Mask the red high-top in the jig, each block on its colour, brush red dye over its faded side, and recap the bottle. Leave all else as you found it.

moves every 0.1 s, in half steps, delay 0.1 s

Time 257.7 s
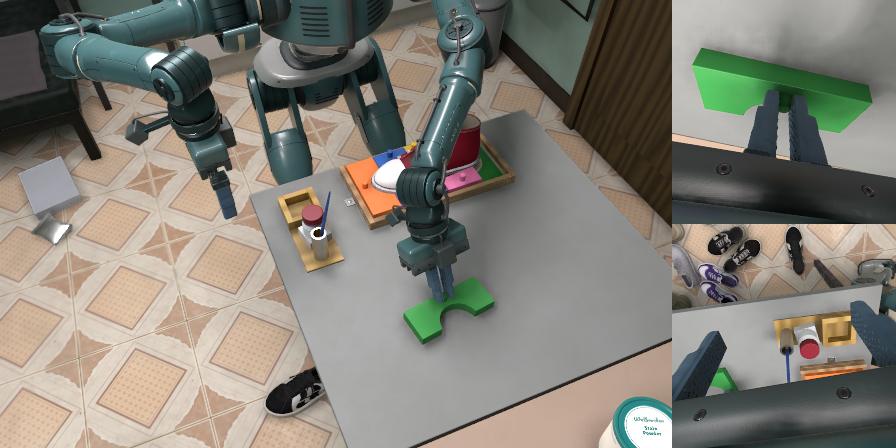C551 R445670407500600500457500590110e388632454 L537722388521590463588499548011e551655477

L516484504500502500500
L542474510502508500500
L567470520506518500500e580464515
L590470531509528502500e602462528
L604470542513538501500e612468542
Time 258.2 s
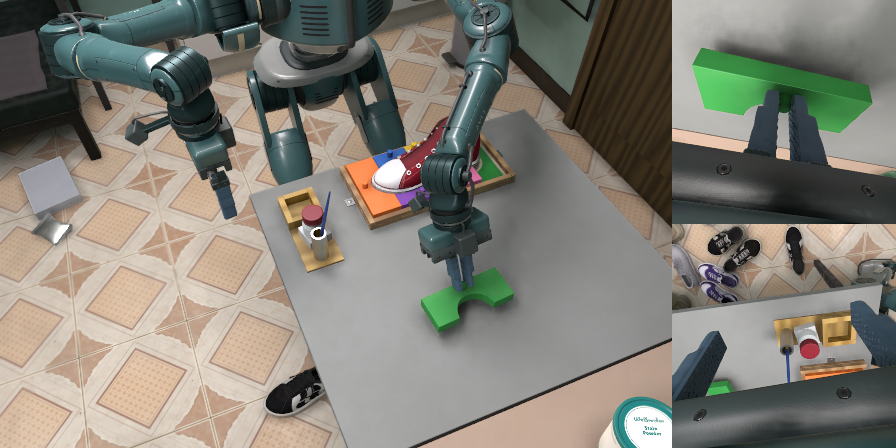C551 R445669407500600500457500590110e388631454 L548716391517592464592498539011e562650479

L605472549513546501500e609476549
L601468555511550501500
L595468565511552501500
L587466573509556502500
L577466584507558504500
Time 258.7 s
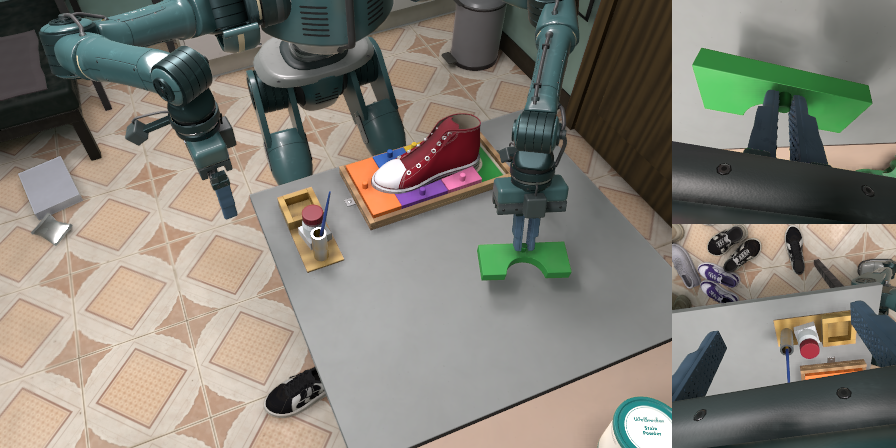C551 R445670407500600500457500590110e388631454 L575708406501595469600497494011e591644493

L567464592505560505500e576488586
L555462602501562506500
L540462608500562506500
L524464611498560507500
L512464619496560507500
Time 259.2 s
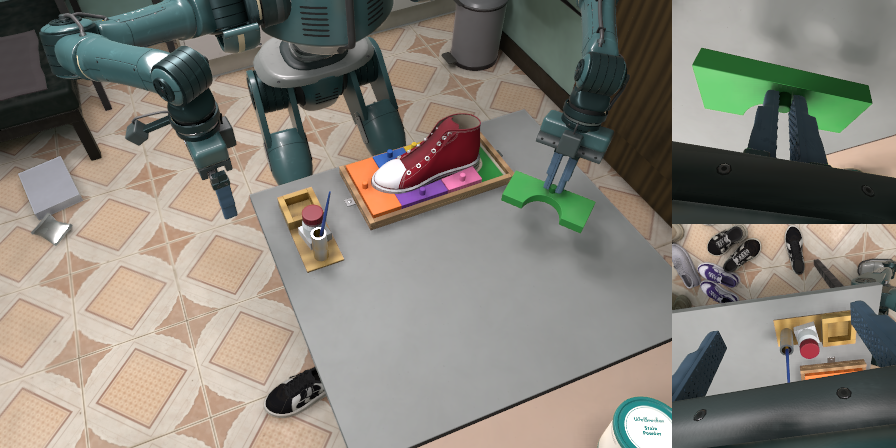C551 R445670408500600500457500590110e388632454 L589700430482595475584502446011e611642517

L497466618494556510500e534500601
L487470619492552510500
L479488611492544508500
L473510606494536508500
L471542598497526505500
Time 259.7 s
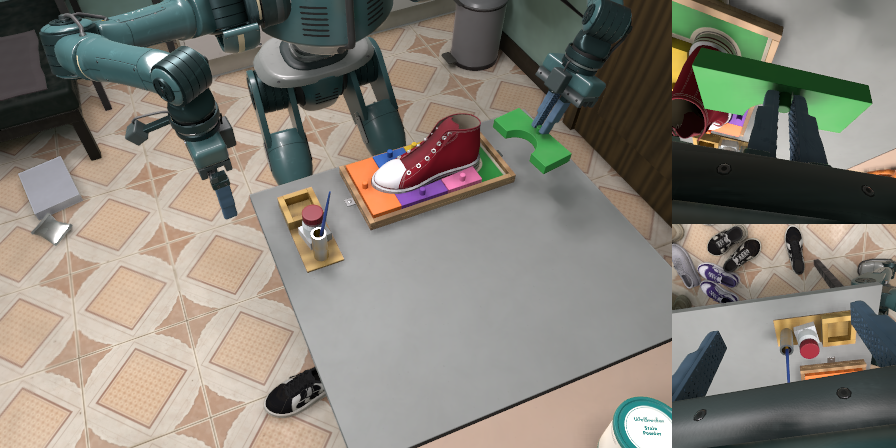C551 R445670408500600500457500590110e388632454 L587693464464591482545500411011e620644545

L468564586499514502500
L463568567499506502500
L458556546
L455540520
L456526499
